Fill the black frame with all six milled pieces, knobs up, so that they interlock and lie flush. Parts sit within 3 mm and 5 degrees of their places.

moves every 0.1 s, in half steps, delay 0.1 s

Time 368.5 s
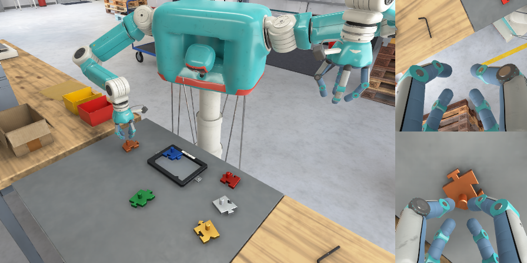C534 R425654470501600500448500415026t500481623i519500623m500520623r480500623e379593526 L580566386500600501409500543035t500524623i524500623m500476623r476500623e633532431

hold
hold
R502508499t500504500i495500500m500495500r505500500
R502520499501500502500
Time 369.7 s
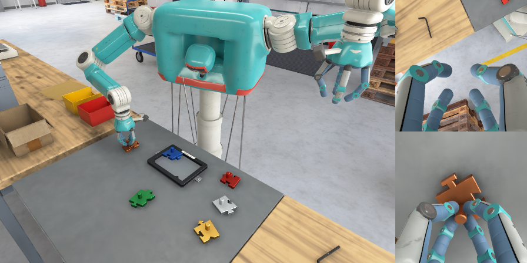C534 R425662469500600500448500415011t500487623i512500624m500511624r488500624e382597526 L580566386500600501409500543035t500524623i524500623m500476623r476500623e633532431

Rt500514492i478500486m500480487r520500487
Ri479500487m500481488r519500488
R500496500
R500492500
R504482498
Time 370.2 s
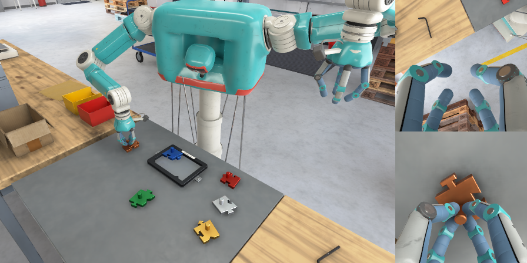C534 R425662469500600501448500415008t500488623i511500623m500510623r490500623e382597526 L580566386500600501409500543035t500524623i524500623m500476623r476500623e633532431

R512468492498498501500t500514491i478500486m500480487r520500487
R530460479498496501500t500516490i476500484m500478485r522500485
R554458463500494500500t500518488i473500481m500475482r525500482
R575462449500492500500t500519488i472499480m500474481r526499482
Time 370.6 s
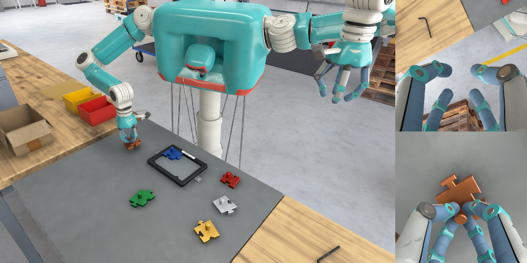C534 R430657466499600500450500414008t500488622i511500623m500510623r490500622e382597523 L580566386500600501409500543035t500524623i524500623m500476623r476500623e633532431

R591472439500490500500
R594484437500488500500i472499480r525499482e561516405
R592492438500488500500e566512411
R582500445499490498500e564510425
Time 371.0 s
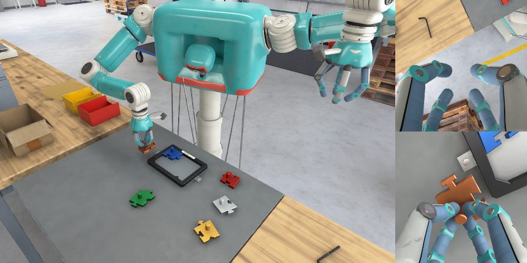C534 R449652453499600500457500410008t500488622i511500623m500510623r490500622e393601504 L580566386500600501409500543035t500524623i524500623m500476623r476500623e633532431

R570506456499492498500e557508444
R549510468498494501500
R531512481498496501500
R514510491
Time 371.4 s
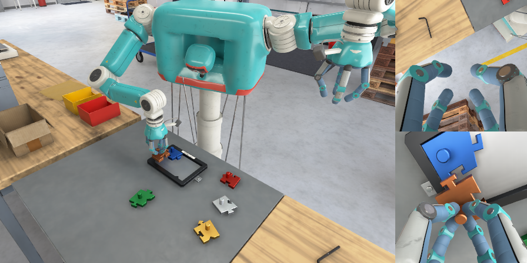C534 R462655444499600500462500408008t500488622i511500623m500510623r490500622e405603491 L580566386500600501409500543035t500524623i524500623m500476623r476500623e633532431

R505502497
R501498502
hold
hold
Ri472499480m501475481r525499482
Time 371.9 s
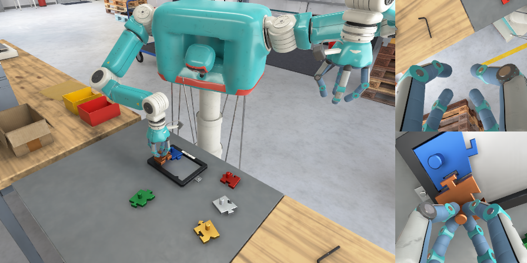C534 R463656443500600500462500407008t500488622i511500623m500510623r490500622e407603490 L580566386500600501409500543035t500524623i524500623m500476623r476500623e633532431

R500494500499500498500i472499480m501475481r525499482
R500496500501500493500i472499480m501475482r525499483
R500498500501500488500i472499480m501475482r525498483
R498500501i472498480m501475482r525498482
R500502500501500497500i472498480m501475482r525498482
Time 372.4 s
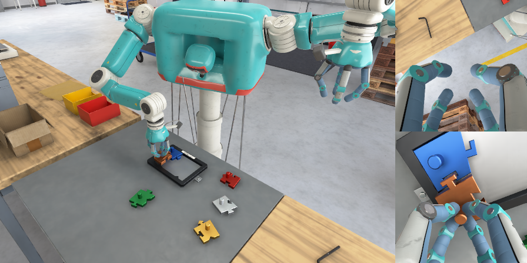C534 R463656443504600500462502407008t500488622i511500623m500509622r490500622e406604491 L580566386500600501409500543035t500524623i524500623m500476623r476500623e633532431

R503504501i472498480m501475482r525498482
R503504501t500519487i472498480m501475482r525498482
R501506502i472498480m501475482r525498482
R501506502i472498480m501475482r525498482
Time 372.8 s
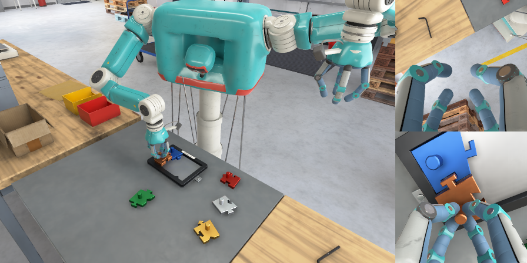C534 R463658443505600501462503408008t500488622i511500623m500509622r490500622e406604491 L580566386500600501409500543035t500524623i524500623m500476623r476500623e633532431

R501508502i472498480m501475482r525498483
R501508502i472498480m501475482r525498483
R499504503i472498480m501475482r525498483
Ri472498480m501475482r525498483
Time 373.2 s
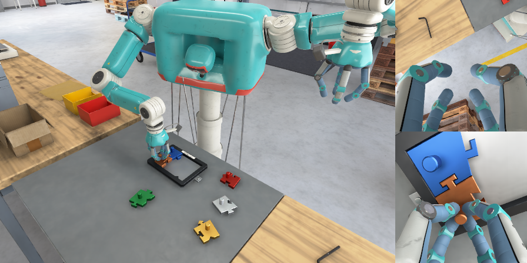C534 R463661443505600501462503408008t500488622i511500623m500509622r490500622e407605492 L580566386500600501409500543035t500524623i524500623m500476623r476500623e633532431

Ri472498480m501475482r525498483
Ri472498480m501475482r525498483
Ri472498480m501475482r525498483
R500498500t500510494i485499491m501486492r513499492
Rt500499500i499500500m500499500r501500500
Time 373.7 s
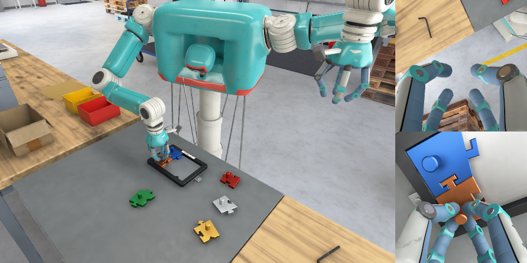C534 R463661443505600501462503407008t500488622i511500623m500509622r490500622e407605492 L580566386500600501409500543035t500524623i524500623m500476623r476500623e633532431

R500496500t500499500i501500500m500501500r499500500
Rt500498500i502500500m500503500r498500500
Rt500497499i503500499m500503499r497500499
R501496502t500495500i507500500m500508500r493500500
R500488500t500495500i506500500
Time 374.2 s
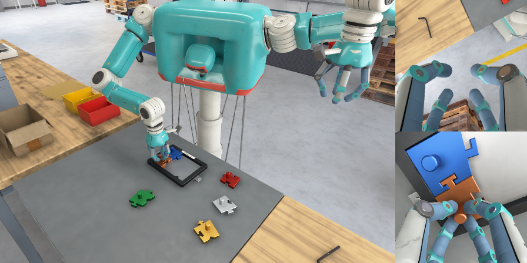C534 R463661443505600501462503407014t500485623i514500623m500512623r487500623e407605492 L580566386500600501409500543035t500524623i524500623m500476623r476500623e633532431

R501474497t500497501
R497460484
R491448462
R485444436499500503500r499500500
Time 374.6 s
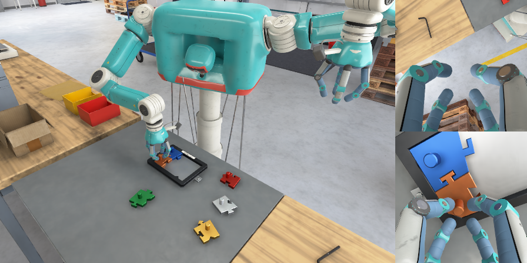C534 R463656441505600501462503407026t500480623i519500623m500519623r481500623e406603490 L580566386500600501409500543035t500524623i524500623m500476623r476500623e633532431

R480450412500500504500
R476462398500500504500
R473476393
R474492395499500503500
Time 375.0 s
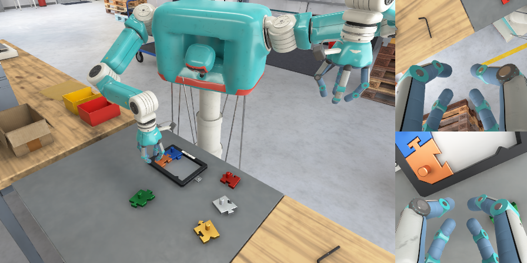C534 R459646424503600501462502407026t500480623i520500623m500519623r480500623e410595479 L580566386500600501409500543035t500524623i524500623m500476623r476500623e633532431

R475506397497500504500
R478518413497500504500
R482530435497500504500
R487532459
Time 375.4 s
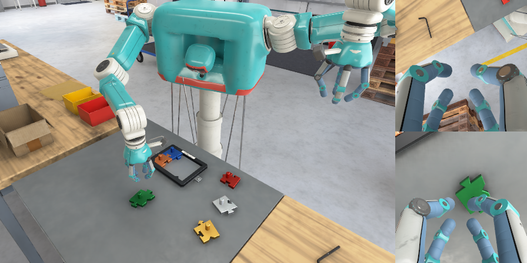C534 R454648402502600501462501407026t500480623i520500623m500519623r480500623e424586468 L580566386500600501409500543035t500524623i524500623m500476623r476500623e633532431

R493528481
R497518493
hold
R501500502
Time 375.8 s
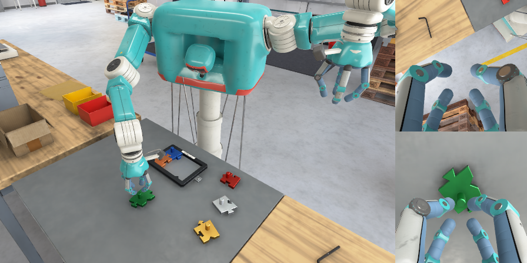C534 R452654396501600500462500407026t500480623i520500623m500519623r480500623e433584465 L580566386500600501409500543035t500524623i524500623m500476623r476500623e633532431

hold
hold
hold
R499508503
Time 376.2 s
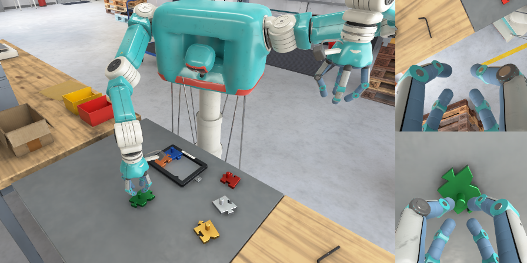C534 R452655396501600500462500407026t500480623i520500623m500519623r480500623e433585465 L580566386500600501409500543035t500524623i524500623m500476623r476500623e633532431

R500520504501500502500t500505500i495500500m500496500r504500500
R502528504m500495500
R501528502t500506500i494500500m500495500r505500500
R501522502t500506500i494500500m500495500r505500500
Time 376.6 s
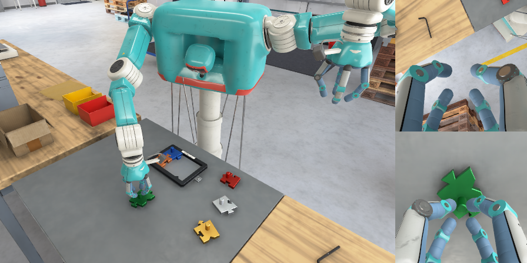C534 R452659397500600500462500407020t500484623i517500624m500517623r483500623e436585465 L580566386500600501409500543035t500524623i524500623m500476623r476500623e633532431

R501514502t500505500i494500500m500495500r505500500
R500506500t500506500i500500499m500495500r505500500
Rt500500499i501500499m500499499r505500500
Rt500505497i492500496m500493496r506500497
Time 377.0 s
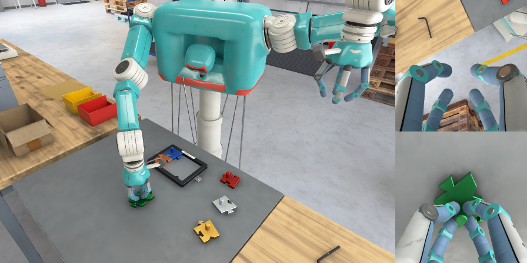C534 R452663397500600500462500407011t500489624i513500624m500513624r487500623e440585464 L580566386500600501409500543035t500524623i524500623m500476623r476500623e633532431

Rt500512493i481500491m500482490r515500491
Rt500516491i477500487m500478487r520500487
hold
hold
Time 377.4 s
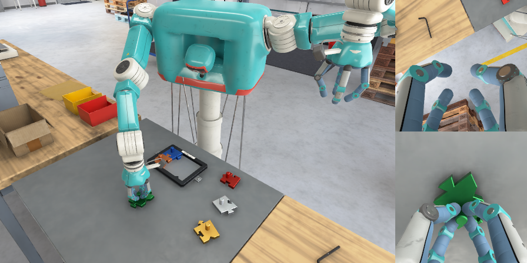C534 R452663397500600500462500407008t500490623i511500623m500512623r489500623e441585464 L580566386500600501409500543035t500524623i524500623m500476623r476500623e633532431

R501494502m500479487r520500487
R501488502i478500486m500478486r520500486
R503470505500496500500t500516491r521500486
R508454512500490500500t500516490i477500485m500477485
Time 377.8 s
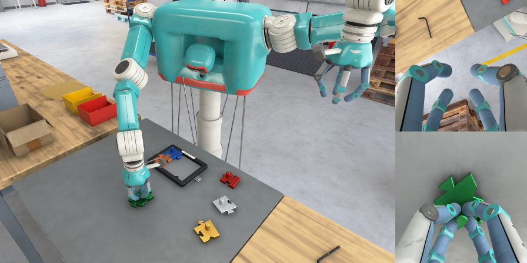C534 R452662397500600500462500407008t500490623i511500623m500511623r489500623e440586464 L580566386500600501409500543035t500524623i524500623m500476623r476500623e633532431

R517446527500472500500r521500486e430502516
R530442544500452500500t500518488i474500482m500474482r524500483
R540452561502436499500t500519487i472500480m500472480r526500481
R547466571502424499500
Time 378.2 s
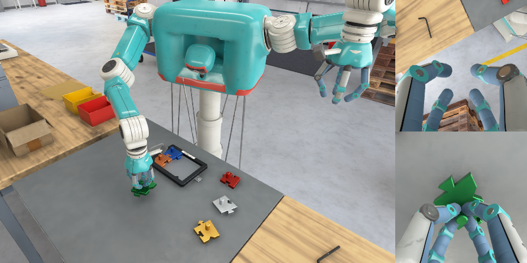C534 R455652402499600500482500402008t500490623i511500623m500511623r489500623e426586467 L580566386500600501409500543035t500524623i524500623m500476623r476500623e633532431

R550482573503420501500
R550492573503418501500
R550504572502418499500e481504511
R547514571502420499500
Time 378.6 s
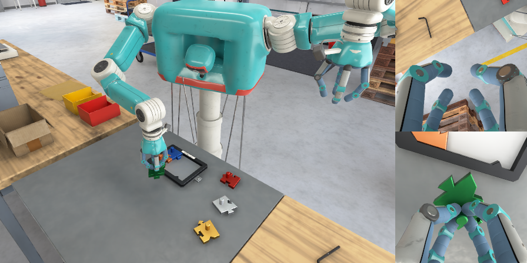C534 R465647417499600500539500408008t500490623i510500623m500511623r489500622e418589471 L580566386500600501409500543035t500524623i524500623m500476623r476500623e633532431

R541522563502432499500
R533528551502446499500
R523530534502462499500
R513526518500480500500
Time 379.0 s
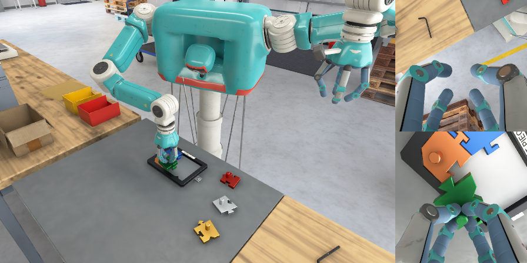C534 R474652430500600500580500440008t500490623i510500623m500511623r489500622e416590474 L580566386500600501409500543035t500524623i524500623m500476623r476500623e633532431

R505516506500492500500
hold
R501498502
hold
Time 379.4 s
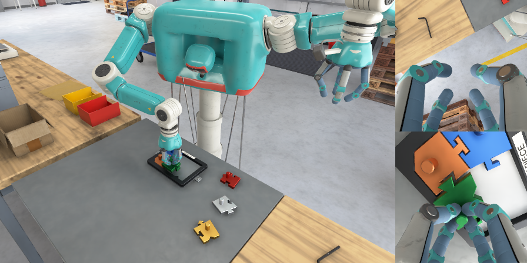C534 R476656432500600500585500448008t500490623i510500623m500511623r489500622e417592474 L580566386500600501409500543035t500524623i524500623m500476623r476500623e633532431

hold
R499496503501500497500
R499496503502500495500
R499498503
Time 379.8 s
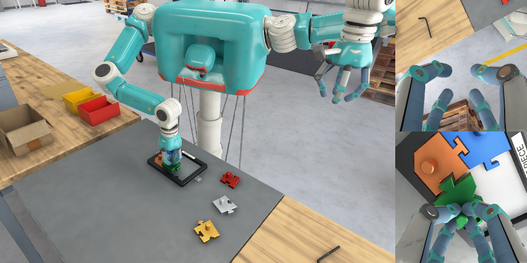C534 R476656433501600500585500448008t500490623i510500623m500511623r489500622e416592474 L580566386500600501409500543035t500524623i524500623m500476623r476500623e633532431

R501502502
R501504502
R501506502m499473481
R500506500
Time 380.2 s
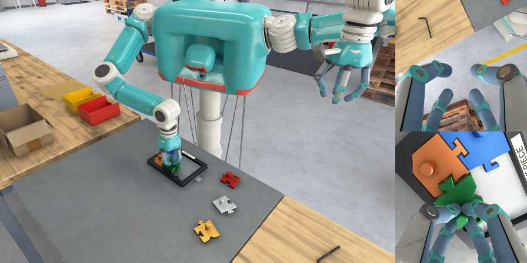C534 R476657433502600501585498448008t500490623i510500623m500511623r489500622e416593475 L580566386500600501409500543035t500524623i524500623m500476623r476500623e633532431

R500508500
R501508502
R501508502
R501506502
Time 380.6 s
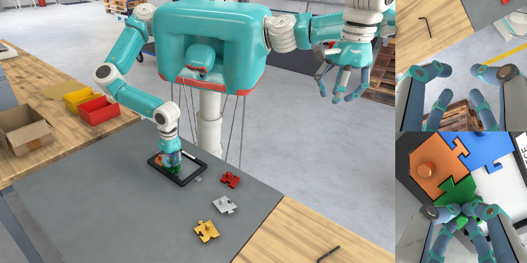C534 R476660433502600501585498448008t500490623i510500623m500511623r489500622e417594475 L580566386500600501409500543035t500524623i524500623m500476623r476500623e633532431

hold
hold
hold
Ri472500479m499473481
Rm499473481
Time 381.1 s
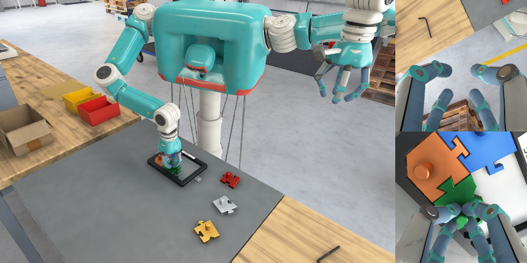C534 R476661433502600501585498448008t500490623i510500623m500511623r489500622e417594476 L580566386500600501409500543035t500524623i524500623m500476623r476500623e633532431

R499500503t500518488m499473481
Rm499473481
Rm499473481
Rm498473481
Rm498473481
Rt500512494i481500489m499482490r517500490 L497502504t500496500i496500500m500504500r504500500
Rt500502499i496500499m500497499r503500499 L489514510500498500500
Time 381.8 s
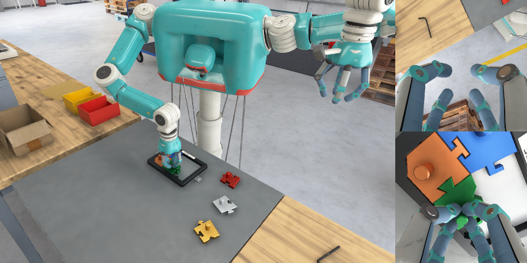C534 R476661433502600501585498448008t500490623i510500623m500511623r489500622e417594476 L580566386500600501409500543035t500524623i524500623m500476623r476500623e633532431

R500498500t500499500i501500500m500501500r499500500 L475532518500494500500t500498500i498500500m500502500r502500500
Rt500498500i502500500m500502500r498500500 L457556527500490500500t500495498i492500497m500508497r508500497
Rt500497499i503500499m500503499r497500499 L444574536500488500500t500499500i499500500m500501500r501500500
R501498502t500494499i506500499m500506499r494500499 L437586541498488501500t500497499i494500498m500506498r506500498
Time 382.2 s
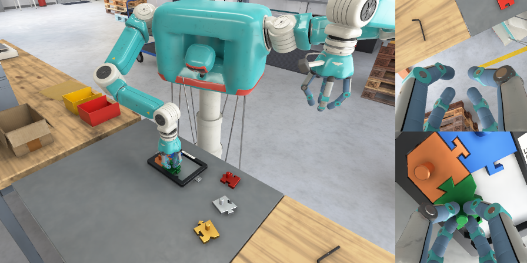C534 R476661433502600501585498448013t500488623i513500623m500514623r487500623e417594476 L573575391500600501407500538024t500519622i518500622m500482622r482500622e633533430

R499490503t500488500i512500499m500512500r489500500 L435592544499486503500t500493497i489500495m500511495r511500495
R497474504i510500500m500509500 L433596545501486502500t500500501i499500500m500501500r501500500
R486456507 L432596543500486500500t500503502i505500502m500495502r495500502
R461438516t500498500 L432596543498486501500
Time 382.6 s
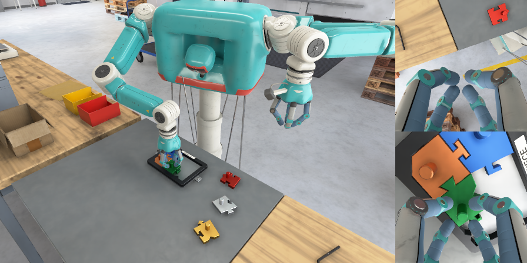C534 R475657433502600501585498448033t500477623i523500622m500523623r478500623e416594476 L559596400500600501404500528016t500516622i513500620m500487620r487500620e629543422

R435430526 L435594544499486503500i505500502m500495502r495500502
R414436539501500502500 L435596544501486502500
R402444545 L437598543500486500500
R394454546 L437598541500486500500e437584475
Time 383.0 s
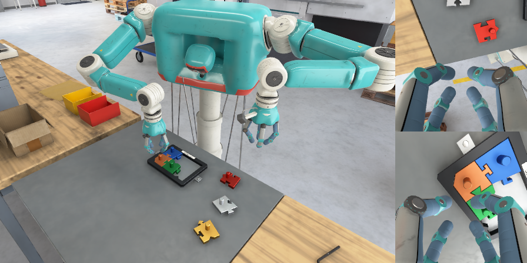C534 R460644439502600500585499448035t500476623i524500623m500524623r476500623e402587480 L545618409500600501402500518026t500520623i519500623m500481623r481500623e618560412

R390462548 L439598540498486501500
R390468548 L443600538498488501500
R390472548501500502500 L450594535500490500500
R390476548 L460582528500492500500
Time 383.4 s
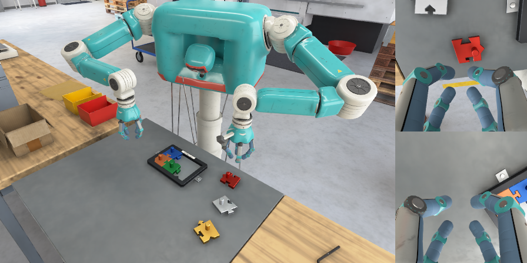C534 R435637449501600500585499448035t500476623i524500623m500524623r476500623e384579496 L532640417500600500400500509026t500520623i519500623m500481623r481500623e605579409

R397478545 L474566519498494501500
R412484539499500503500 L485546511499496503500
R433488532 L495528504
R454492520 L499510503500500500500
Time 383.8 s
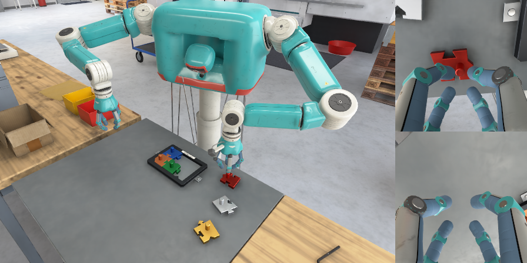C534 R414633458500600500585500448035t500476623i524500623m500524623r476500623e373571515 L527653420500600500400500505026t500520623i519500623m500481623r481500623e598590411

R472494511
R487498506
hold
hold
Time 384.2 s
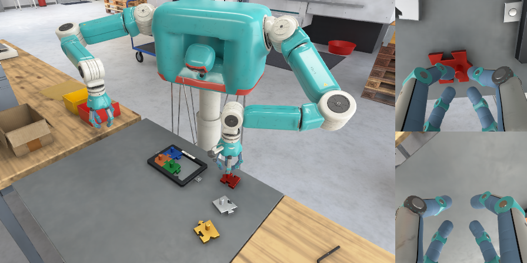C534 R409633460500600500585500448035t500476623i524500623m500524623r476500623e370568521 L526654420500600500400500505026t500520623i519500623m500481623r481500623e597591411

hold
L500498500
L503502501
L505512502
L508520503t500495500i495500500m500505500r505500500
L506528504
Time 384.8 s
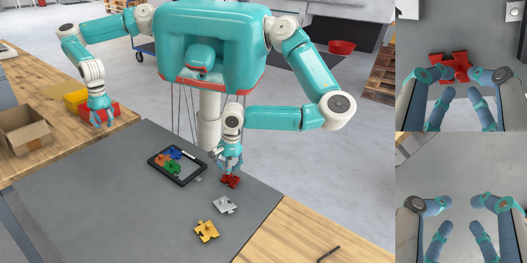C534 R409633460499600500585500448035t500476623i524500623m500524623r476500623e371568521 L527656420500600500400500505026t500520623i519500623m500481623r481500623e598591412

L503530501t500495500i495500500m500505500r505500500
L503526501t500495500i495500500m500505500r505500500
L501516502t500495500i495500500m500505500r505500500
L501506502t500499500i495500500m500505500r505500500
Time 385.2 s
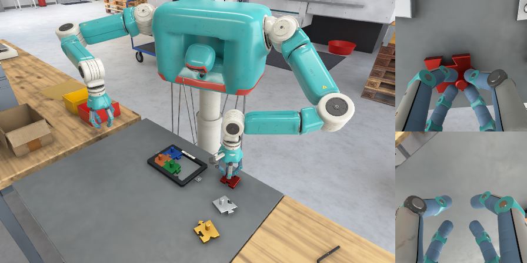C534 R409633460499600500585500448035t500476623i524500623m500524623r476500623e371568521 L528662420500600500400500505015t500514623i514500623m500486623r486500623e598594414

Lt500501500m500501500
Lt500493496i490500494m500510494r510500494
Lt500485492i480500487m500520487r520500487
Lt500479487i472500479m500528479r528500479
Lt500481488r527500480
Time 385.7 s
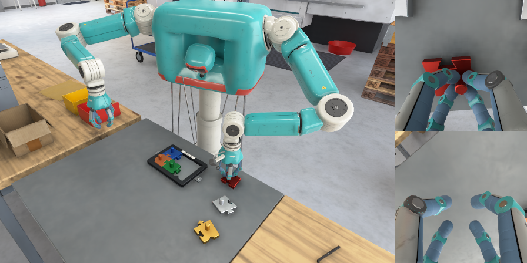C534 R409633460499600500585500448035t500476623i524500623m500524623r476500623e371568521 L528663421500600500400500505008t500511623i511500623m500489623r489500623e598594414

R501496502 Lm500527481
Re499494498
L498496501
L497496499
hold
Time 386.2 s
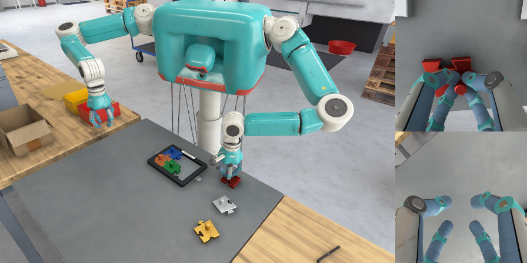C534 R409632460499600500585500448035t500476623i524500623m500524623r476500623e370567521 L528663421500600500400500505008t500510623i511500623m500489622r490500623e598595414

hold
hold
L503494501
L501488502
L497474504500496500500
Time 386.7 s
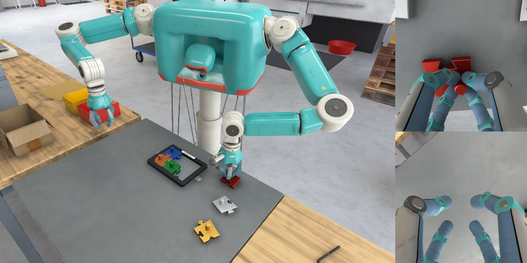C534 R409632460499600500585500448035t500476623i524500623m500524623r476500623e370567521 L528663420500600500400500505008t500510623i511500623m500489622r490500623e598594414

L492460506500492500500
L476450514500476500500
L456446523500458500500
L439456531500444500500
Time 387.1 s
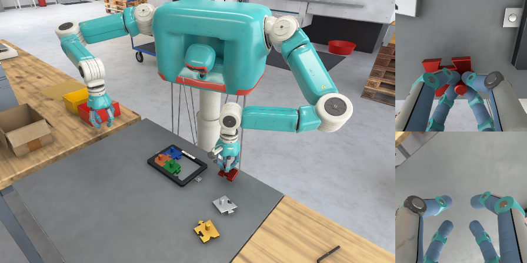C534 R409632460499600500585500448035t500476623i524500623m500524623r476500623e370567521 L524654422500600500400500492008t500510623i511500623m500489622r490500623e596593412

L428470534501434502500
L424484536501430502500
L423494539502428499500e414538519
L424500541502430499500e414522514
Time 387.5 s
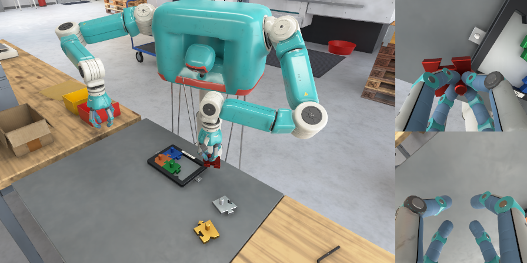C534 R409632460499600500585500448035t500476623i524500623m500524623r476500623e370567521 L508649429500600500416500446008t500510623i511500623m500489622r490500623e581601414

L423504539500430500500e417516517
L424510536501432502500e422510517
L430516535501436502500t500481487i474499481m500526481r526499481e430512525
L443518529500446500500e443518529
